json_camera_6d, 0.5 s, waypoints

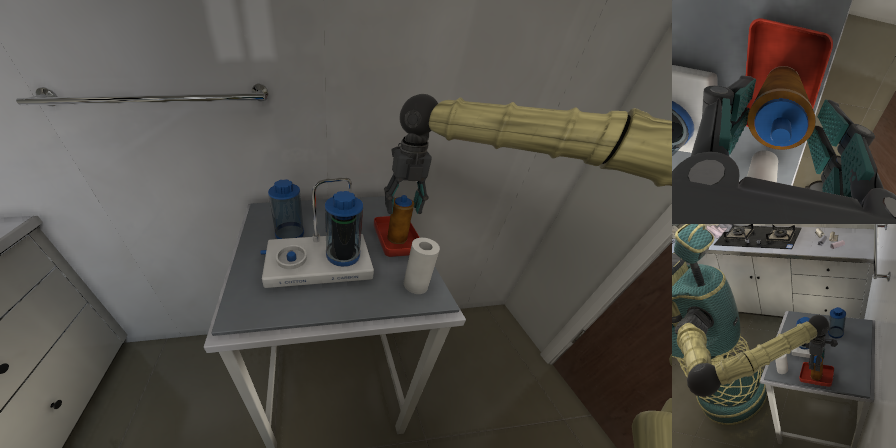R 185 -53 714, -1 82 58, 100 0 1, 66. Camera 507, 0 -81 -58
{"arm": {"position": [0.185, -0.053, 0.714], "rotation": [-0.009, -0.576, 0.818, 1.000, -0.001, 0.011], "gripper": 0.066}}

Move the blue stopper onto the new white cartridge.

{"arm": {"position": [0.185, -0.079, 0.696], "rotation": [-0.010, -0.577, 0.816, 1.000, -0.002, 0.010], "gripper": 0.066}}
